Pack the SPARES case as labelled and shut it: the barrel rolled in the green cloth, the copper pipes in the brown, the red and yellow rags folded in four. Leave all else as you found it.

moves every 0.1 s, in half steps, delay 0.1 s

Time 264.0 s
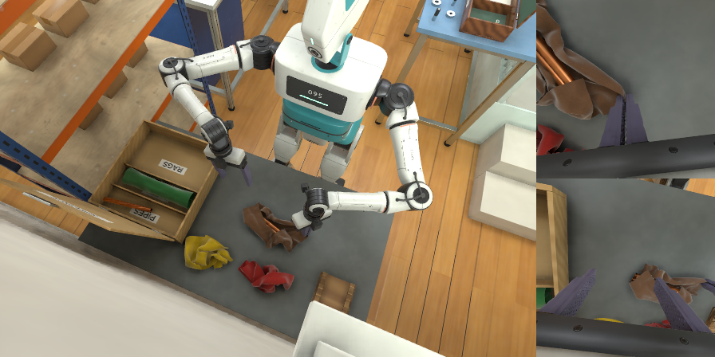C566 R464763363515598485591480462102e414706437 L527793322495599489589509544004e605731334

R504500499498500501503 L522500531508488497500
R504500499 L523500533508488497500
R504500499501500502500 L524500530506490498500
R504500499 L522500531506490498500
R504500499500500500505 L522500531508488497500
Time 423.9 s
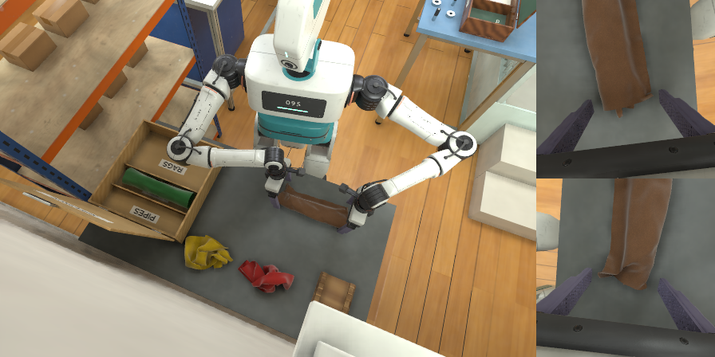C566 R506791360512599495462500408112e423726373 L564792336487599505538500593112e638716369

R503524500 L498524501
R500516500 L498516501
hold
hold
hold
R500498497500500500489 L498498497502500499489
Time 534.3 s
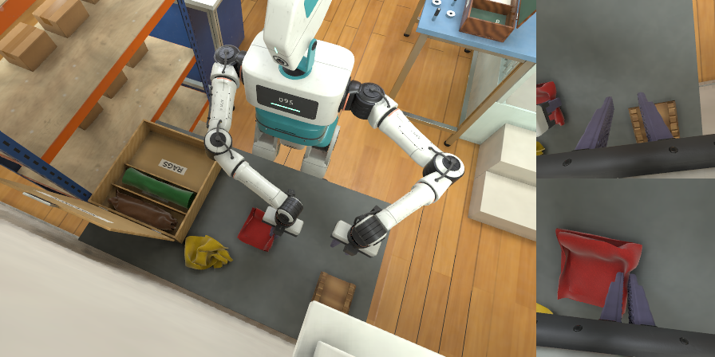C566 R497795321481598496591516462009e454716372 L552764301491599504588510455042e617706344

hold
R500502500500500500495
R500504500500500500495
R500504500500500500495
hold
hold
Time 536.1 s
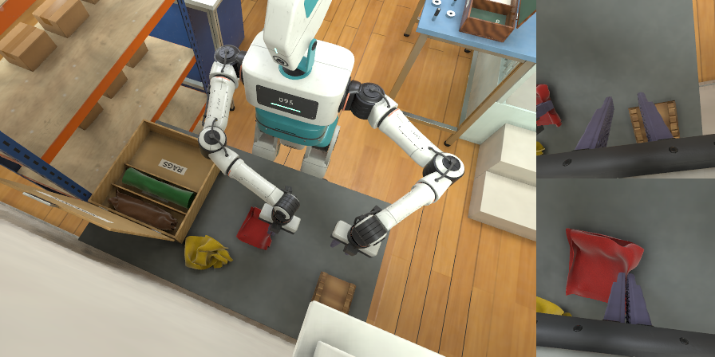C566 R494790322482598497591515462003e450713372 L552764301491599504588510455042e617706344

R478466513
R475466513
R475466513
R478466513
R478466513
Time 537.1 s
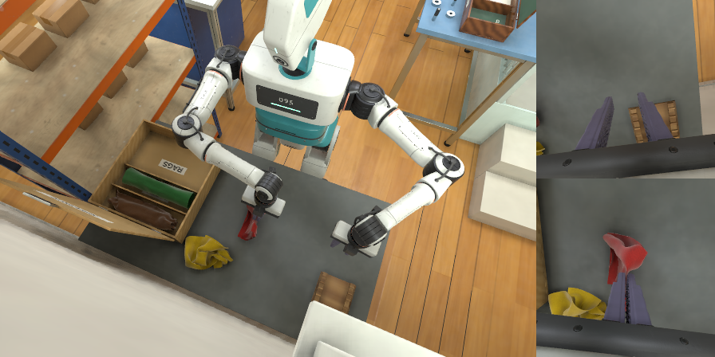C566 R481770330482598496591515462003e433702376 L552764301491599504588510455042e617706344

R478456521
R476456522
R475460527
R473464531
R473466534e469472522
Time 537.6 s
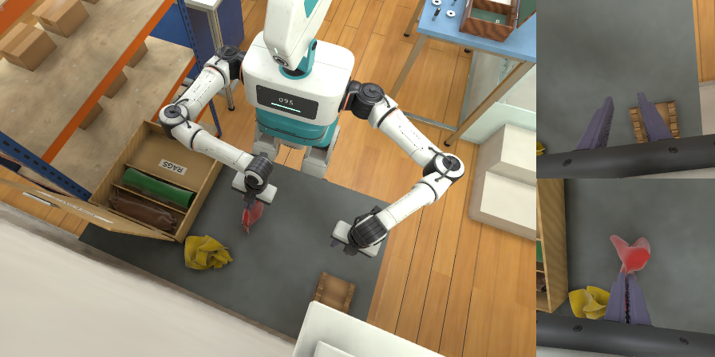C566 R475758337482598496591515462003e425696380 L552764301491599504588510455042e617706344

R473466534e471460525
R474466536e472464527
R475468535
R485480520
R495494506
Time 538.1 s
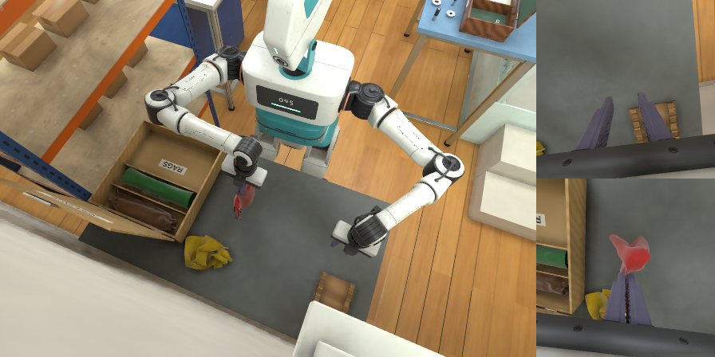C566 R468749346482598496591515462003e416688388 L552764301491599504588510455042e617706344

hold
hold
hold
hold
hold
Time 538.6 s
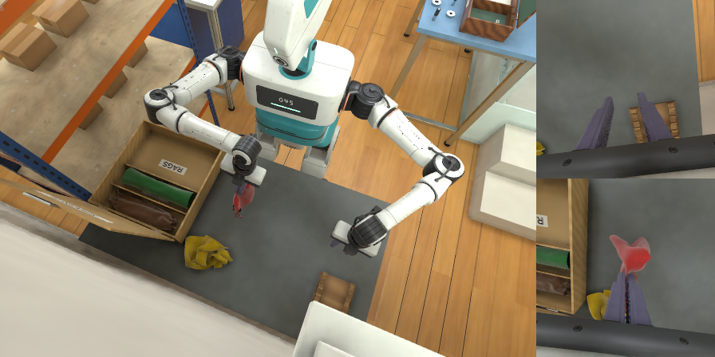C566 R468749347482598497591515462003e416687388 L552764301491599504588510455042e617706344

hold
hold
hold
hold
hold
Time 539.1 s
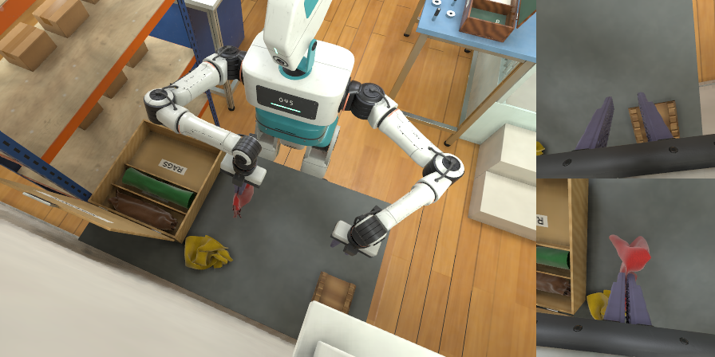C566 R468749347482598497591516462003e416687388 L552764301491599504588510455042e617706344

hold
hold
hold
hold
hold
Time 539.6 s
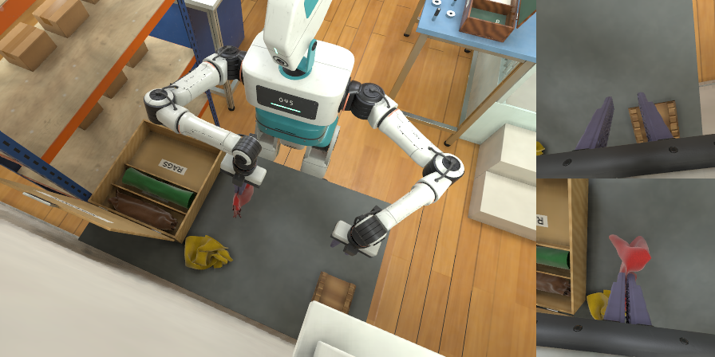C566 R468749347482598497591516462003e416687388 L552764301491599504588510455042e617706344

hold
hold
hold
hold
hold
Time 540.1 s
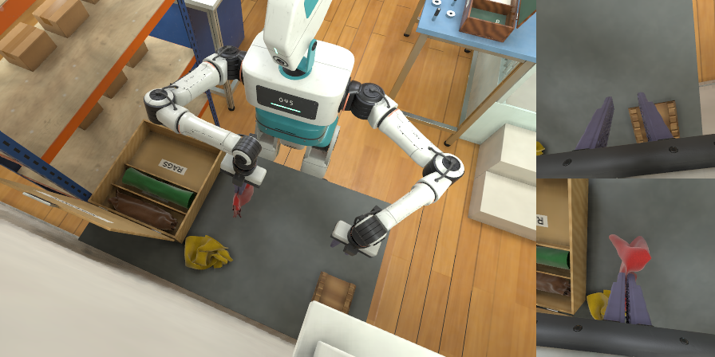C566 R468749347482598497591516462003e416687388 L552764301491599504588510455042e617706344

hold
hold
R500500500500498500500e506466508
Re510442515
Re516436518
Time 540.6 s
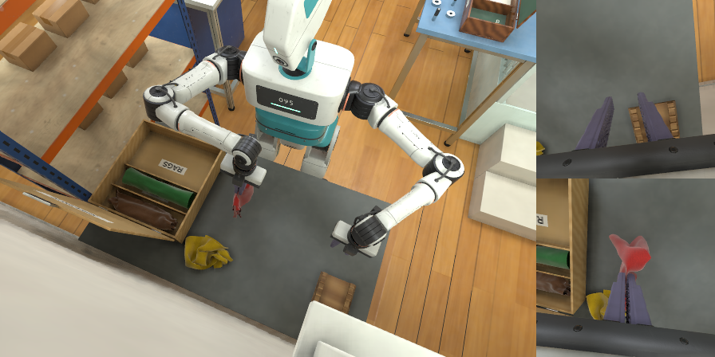C566 R468749346482598497591516463003e416685389 L552764301491599504588510455042e617706344

Re519438521
R500498500e524440520
Re527440520
Re527450518
hold
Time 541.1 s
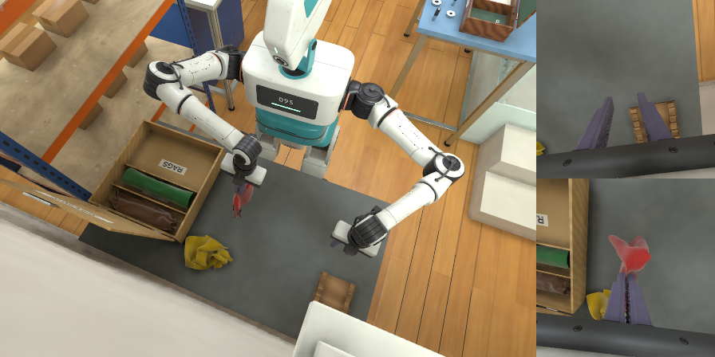C566 R468749347482598496591516463003e422668394 L552764301491599504588510455042e617706344

hold
L500500500
hold
R500500500
hold
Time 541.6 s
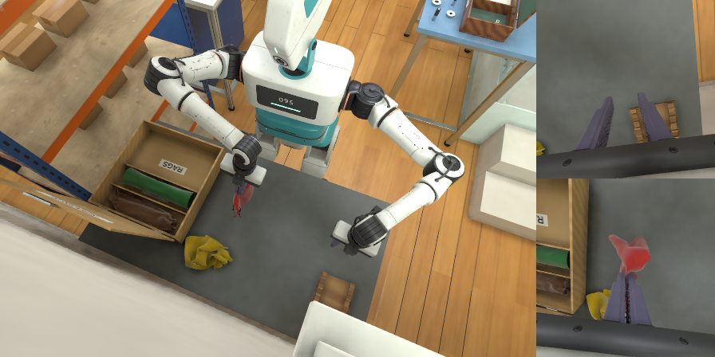C566 R468749347482598496592515463003e424665395 L552764301491599504588510455042e617706344

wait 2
R488506521500500497500
R478512542499502496500
R473512548498502494500
R473512548498500494500e454498542
R473514548500500493500e455500544
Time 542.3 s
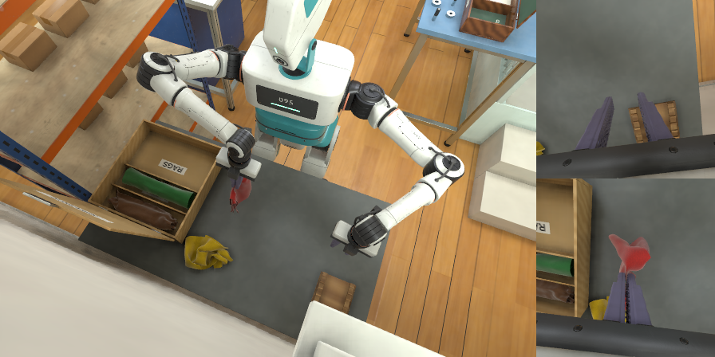C566 R464751354485599496592512462003e416665401 L552764301491599504588510455042e617706344

R474514550500500493500
R473512548498500494500
R474512546498500494500
R472516537500500493500
R471518528500502493500
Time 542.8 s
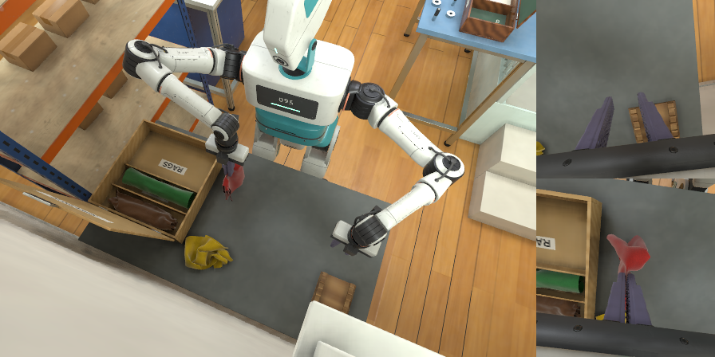C566 R457755367491599493592506462003e404667413 L552764301490599504588510455042e617706344

R470518524498500494500
R470516524498500494500
R469516522498500494500
R469516522497500492500e468526552
R470518524497500492500
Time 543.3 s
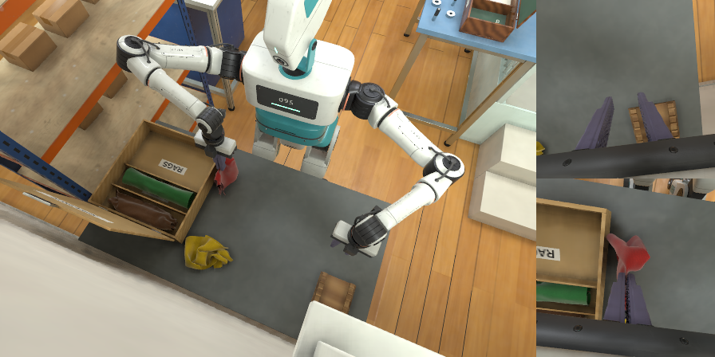C566 R449759374498600491592499462003e393674426 L552764301490599504588510455042e617706344

R469516522498500494500
R469516519498500494500
R470516514498500494500
R472516512498500494500
R472514512498500494500e482548547
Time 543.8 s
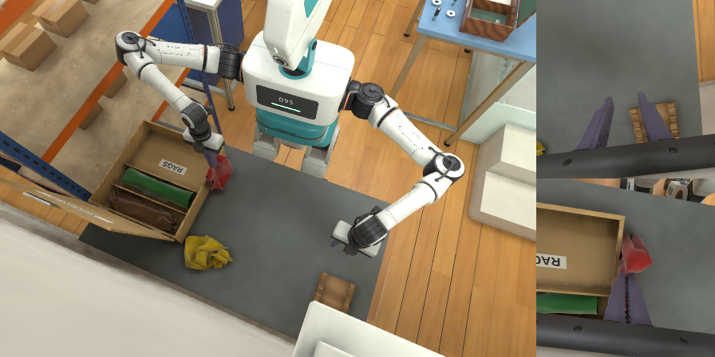C566 R440764379505599489592491462003e386684441 L552764301491599504588510455042e617706344

R470514514498500494500
R470516514497500495500
R472516512497500495500
R472516512498500494500
R473518510
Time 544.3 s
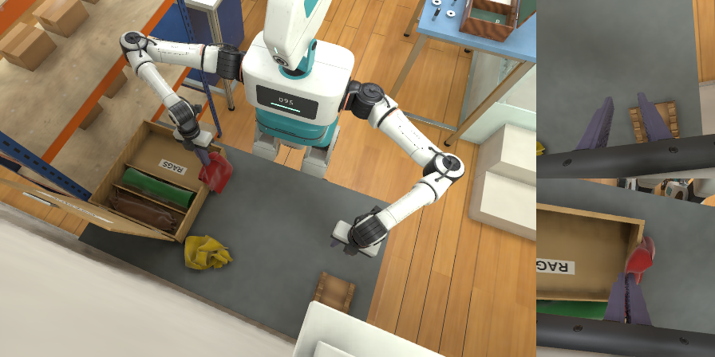C566 R433768383511598486591484462003e383696454 L552764301491599504588510455042e617706344

R475522510499502498500
R475524510499502498500
R475524510499500498500
R477524509498500497500
R477524509498500497500
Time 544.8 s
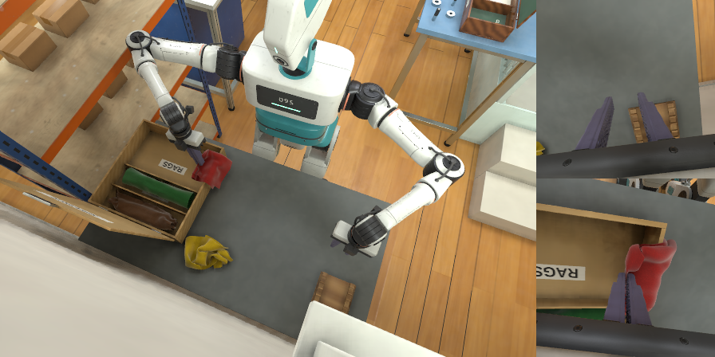C566 R426774386514598485591481462003e383703464 L552764301491599504588510455042e617706344

R475524510499500496500
R475524510
R475522510499500498500
R473518510
R471516511
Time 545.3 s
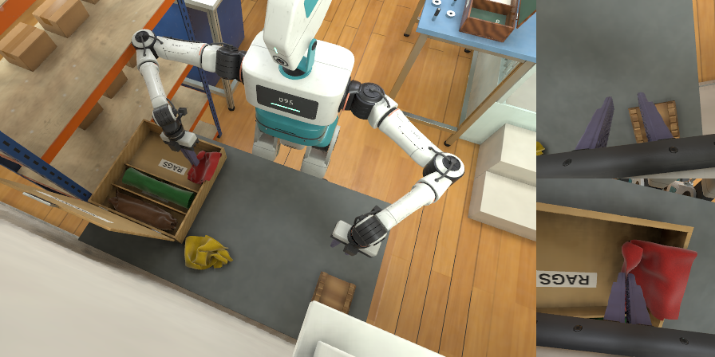C566 R419781389518597483590477462003e385709471 L552764301491599504588510455042e617706344

R472516512500500500500
R474516511
R471516511499500498500
R469512512500500500500
R466508514
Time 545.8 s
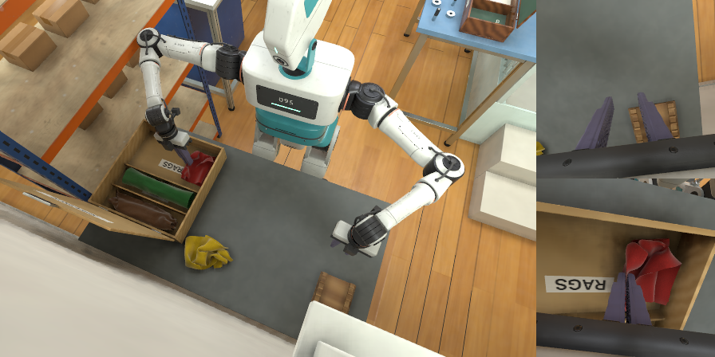C566 R411785392519597483590476463003e387712477 L552764301491599504588510455042e617706344

R465504513
R464504515501500502500
R464504515
R465504513501500502500
R466504514502500503500
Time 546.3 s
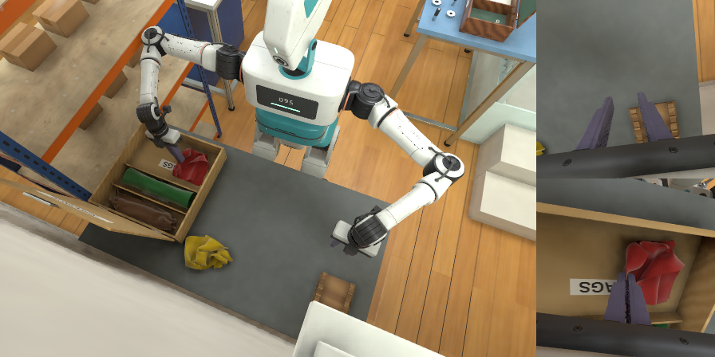C566 R402787396518597483590477463003e389715482 L552764301491599504588510455042e617706344

R464502515
R463502514501500504500
R463502514501500504500
R462502515502500503500
R462502515502500503500
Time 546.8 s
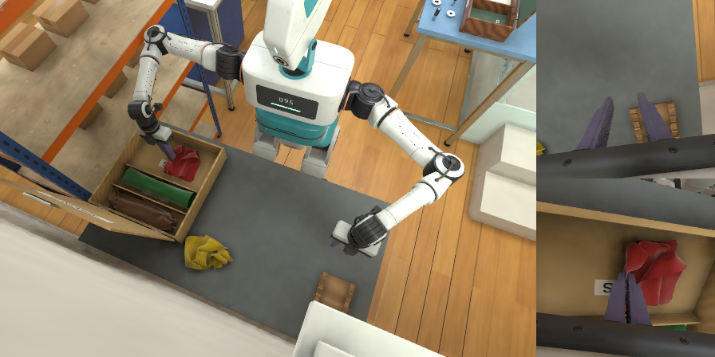C566 R392788400515598484591480463003e391716485 L552764301491599504588510455042e617706344

R463502514501500504500
R464502515501500504500
R469502515502500503500
R474500511502500503500
R474500509501500504500
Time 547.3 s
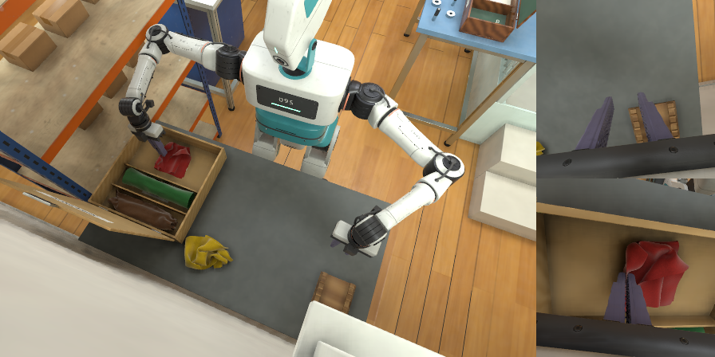C566 R382788404512598486591483462003e392716487 L552764301491599504588510455042e617706344

R475502510501500504500
R475502510
R479502508502500503500
R486502505
hold
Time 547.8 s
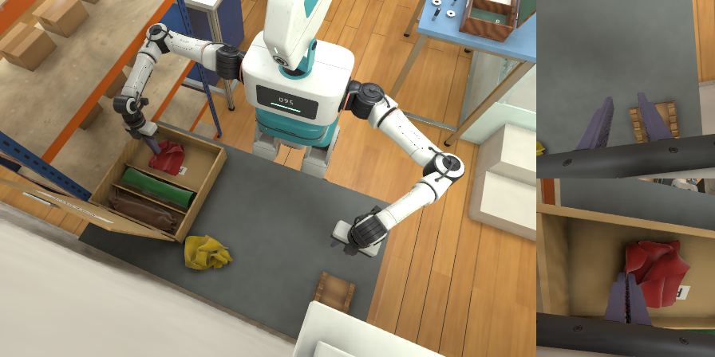C566 R376788407509599487592486462003e392716487 L552764301491599504588510455042e617706344

hold
hold
R500502500503506500500
R497502500504510502531
R497502500504508502500
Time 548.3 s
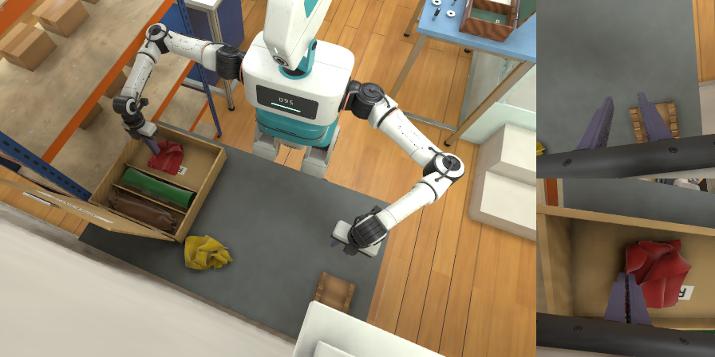C566 R375789407508599488590488459003e392716487 L552764301491599504588510455042e617706344

hold
hold
hold
hold
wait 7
R495500503501504502500
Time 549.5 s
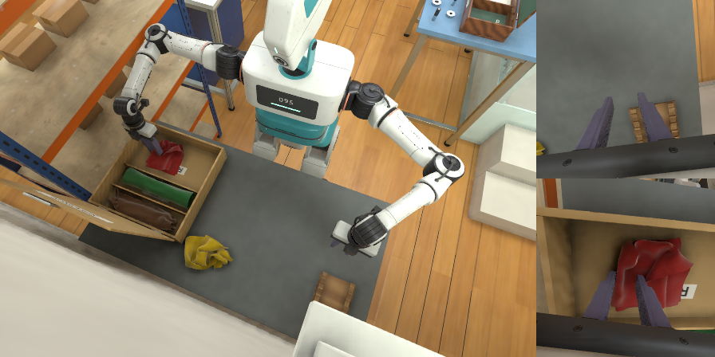C566 R375789407507599489590489457034e391715486 L552764301491599504588510455042e617706344

R487500506502508503500
R484500509503508505500
R484498509505508504500
R484498509505508504500
R484500509505508504500
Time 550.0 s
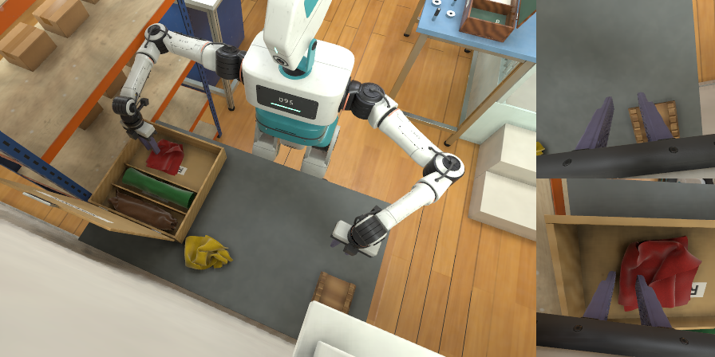C566 R371789409504600492587493451034e391715486 L552764301491599504588510455042e617706344

R486500508505508504500
R486500508503508505500
R484500509503508505500
R486496508504508502500
R492486503503508500500
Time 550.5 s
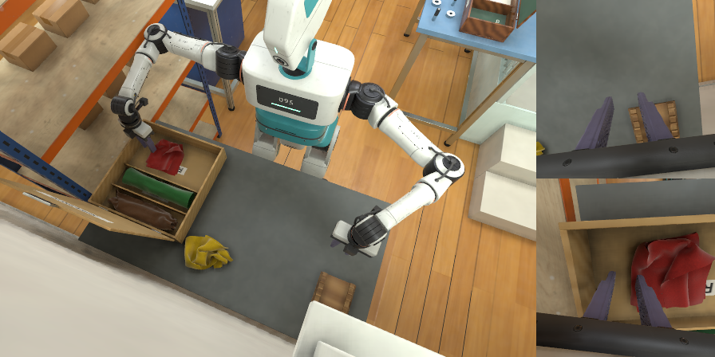C566 R367789411499600496583498444034e391714485 L552764301491599504588510455042e617706344

R499478498503508500500
R502472496503508500500
R504472495503510498500
R503472498503510498500
R502474499503508498500
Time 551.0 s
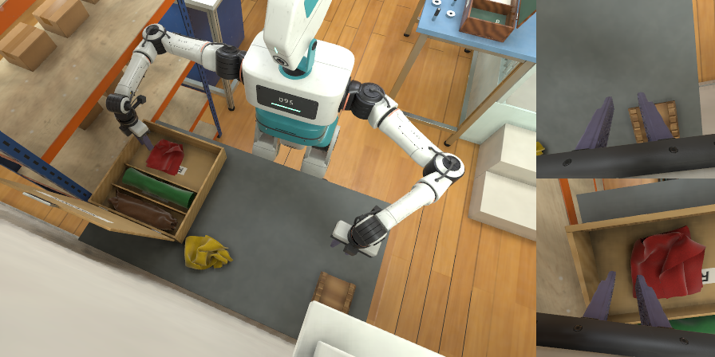C566 R367782411500600499578499437034e390713484 L552764301491599504588510455042e617706344

R502484499502504499500
R502496499
hold
hold
R505512494500500500493
R512522486500500500486
